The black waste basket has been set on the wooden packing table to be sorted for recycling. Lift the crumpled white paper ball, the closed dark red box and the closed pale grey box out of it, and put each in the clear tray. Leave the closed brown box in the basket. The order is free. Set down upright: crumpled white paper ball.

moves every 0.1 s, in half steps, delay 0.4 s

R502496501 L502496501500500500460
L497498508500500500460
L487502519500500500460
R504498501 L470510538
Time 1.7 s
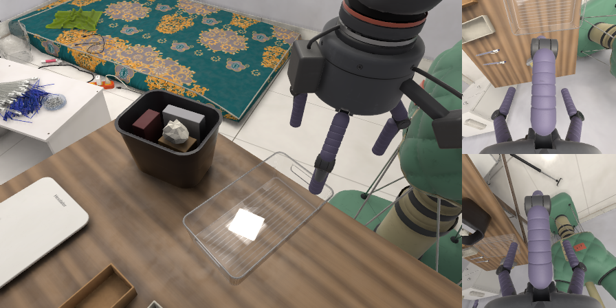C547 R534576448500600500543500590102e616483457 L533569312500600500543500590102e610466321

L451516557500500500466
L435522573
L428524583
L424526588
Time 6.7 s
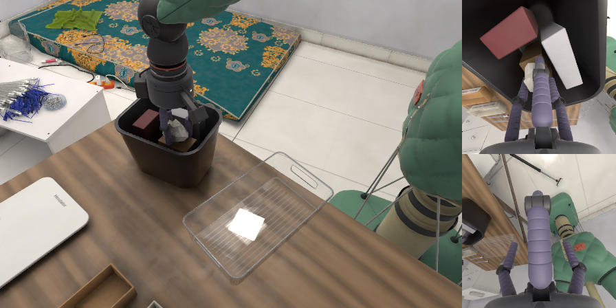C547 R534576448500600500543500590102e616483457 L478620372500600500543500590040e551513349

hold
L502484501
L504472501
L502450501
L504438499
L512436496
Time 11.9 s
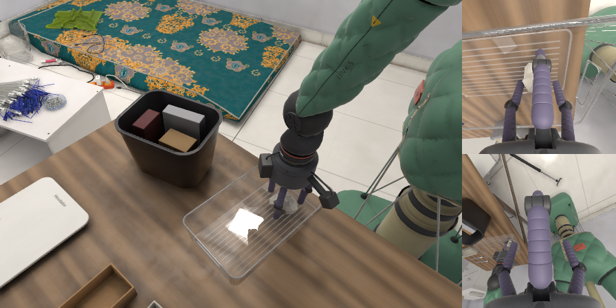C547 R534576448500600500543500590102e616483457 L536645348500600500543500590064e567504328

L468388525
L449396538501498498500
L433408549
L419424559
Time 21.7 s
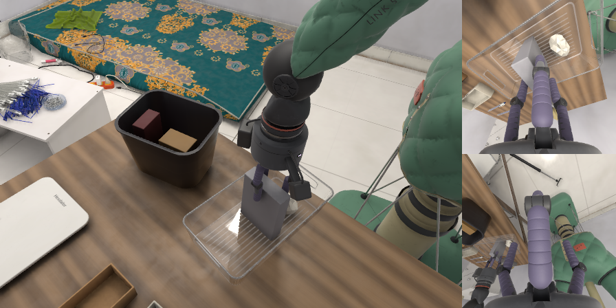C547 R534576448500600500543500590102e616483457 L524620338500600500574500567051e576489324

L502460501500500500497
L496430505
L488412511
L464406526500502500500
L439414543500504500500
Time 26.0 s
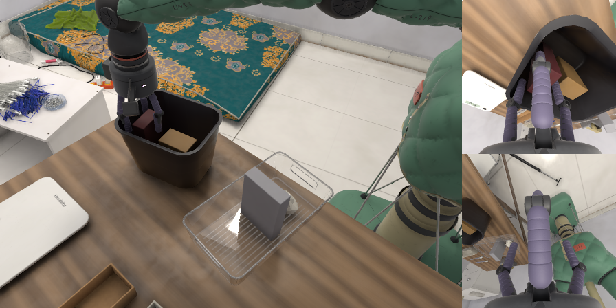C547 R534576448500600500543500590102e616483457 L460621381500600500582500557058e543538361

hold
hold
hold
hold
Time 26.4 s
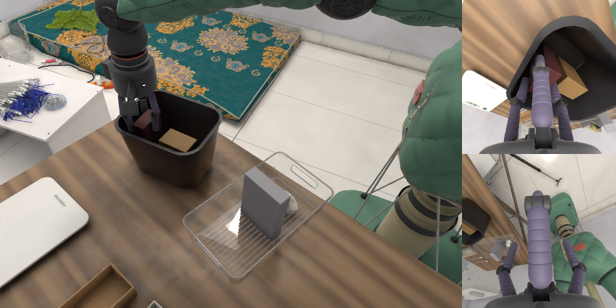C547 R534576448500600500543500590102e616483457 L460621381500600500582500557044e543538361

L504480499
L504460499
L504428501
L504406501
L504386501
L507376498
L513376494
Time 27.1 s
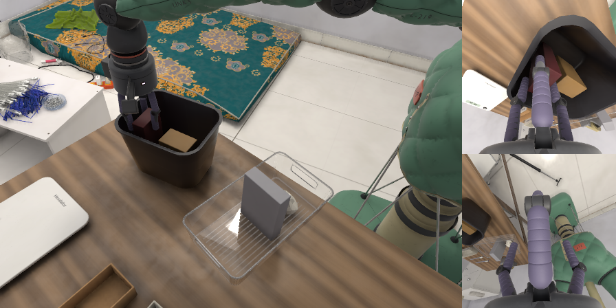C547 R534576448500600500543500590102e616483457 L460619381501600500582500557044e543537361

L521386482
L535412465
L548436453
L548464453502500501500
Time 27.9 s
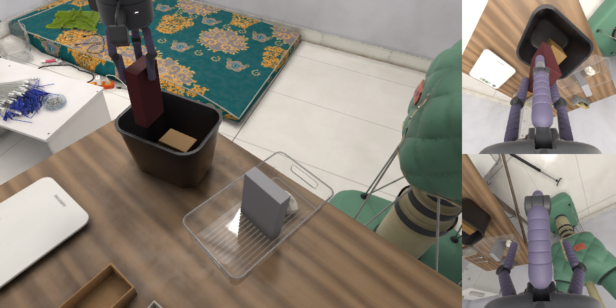C547 R534576448500600500543500590102e616483457 L465585376500600500582500557044e550512355

hold
hold
L515494488500502500500
L528494474
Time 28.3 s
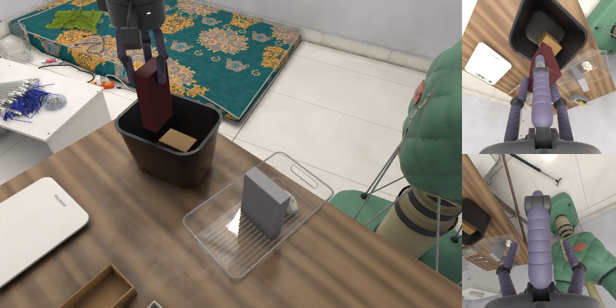C547 R534576448500600500543500590102e616483457 L469583370500600500582500557044e554505350

L549494449500506500500
L566496429498510499500
L580496413498516499500
L588498407500518500500
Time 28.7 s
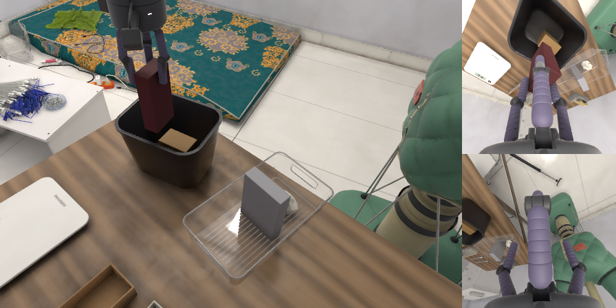C547 R534576448500600500543500590102e616483457 L470583370500600500583500556044e554504350

L591506404500522500500
L591516406500522500500
L588530409498524499500
L583546412498524499500
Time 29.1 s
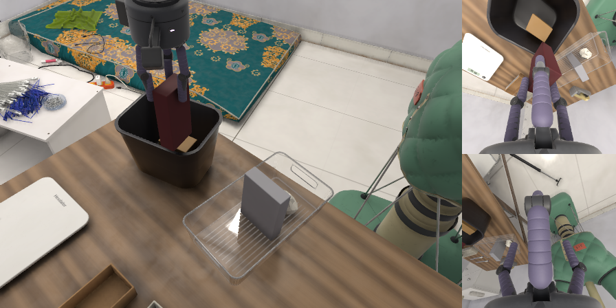C547 R534576448500600500543500590102e616483457 L481583356500600500586500550044e562494341

L573566421498524499500
L563586433498522499500
L548602451500518500500
L535610465500516500500e468540476
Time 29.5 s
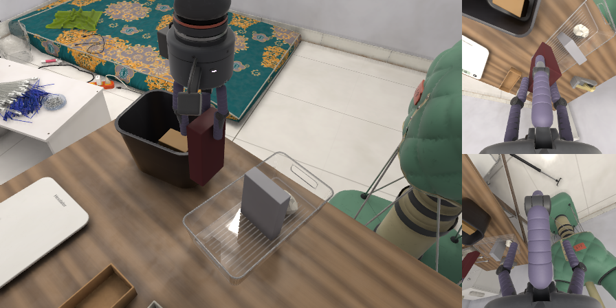C547 R534576448500600500543500590102e616483457 L497587340499600500593501538044e573485330

L521602482500512500500e457546483
L511588491
L504564499
L504544501498500499520
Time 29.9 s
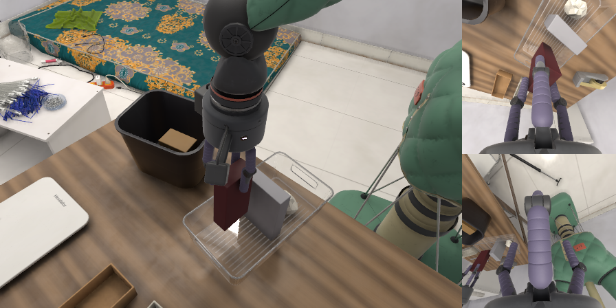C547 R534576448500600500543500590102e616483457 L506600329500600500596501527044e576486324

L502522501
hold
hold
hold
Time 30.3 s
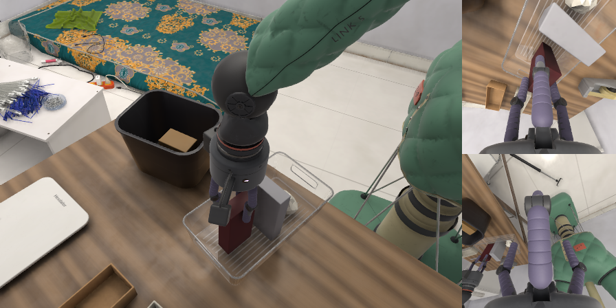C547 R534576448500600500543500590102e616483457 L509619326500600500598500521044e570493321

hold
hold
hold
hold
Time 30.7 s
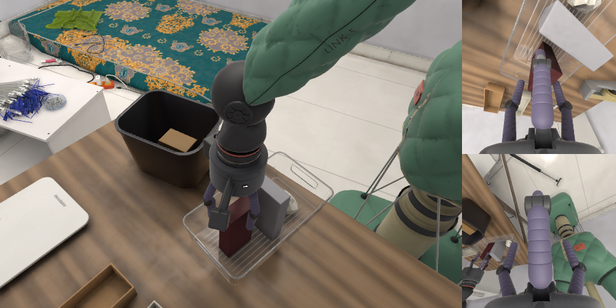C547 R534576448500600500543500590102e616483457 L509621326500600499598500522064e568496321

hold
L501496503
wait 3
L502480501
L502460501499500502538
L502428501
L502408501
L502394501
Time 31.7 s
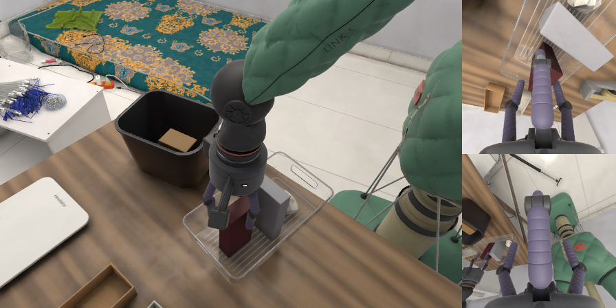C547 R534576448500600500543500590102e616483457 L508621326500600499598500521064e568496321

L502396501
L502414501
L502438501
L502466501
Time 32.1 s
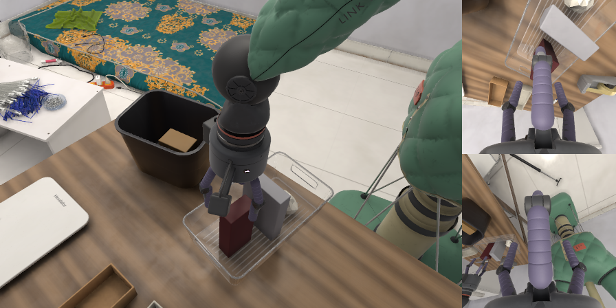C547 R534576448500600500543500590102e616483457 L508611326499600499598501521080e573490322

hold
hold
hold
L504496501
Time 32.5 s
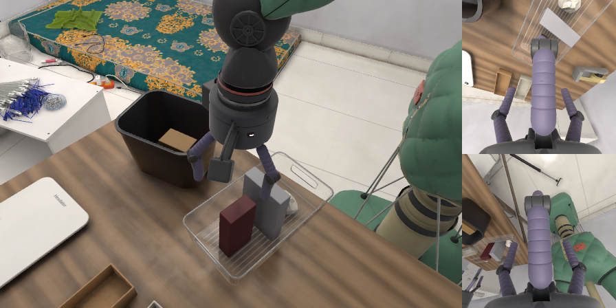C547 R534576448500600500543500590102e616483457 L508596326499600499598501521102e580482323

hold
hold
hold
hold
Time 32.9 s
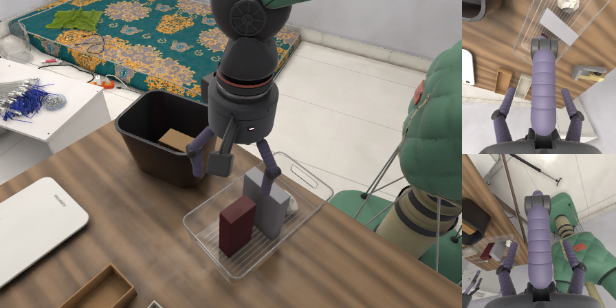C547 R534576448500600500543500590102e616483457 L508594326500600499598501521102e580482323

hold
hold
hold
hold
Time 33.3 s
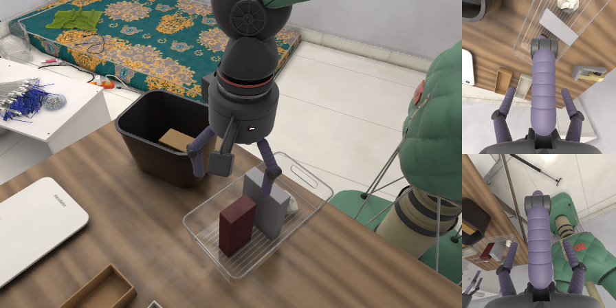C547 R534576448500600500543500590102e616483457 L508594326500600499598501521102e580482323

hold
hold
hold
hold
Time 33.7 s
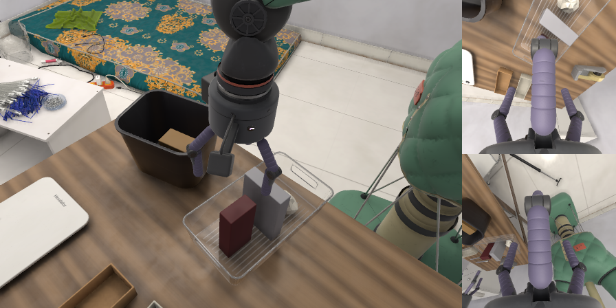C547 R534576448500600500543500590102e616483457 L508594326500600499598501521102e580482323

done
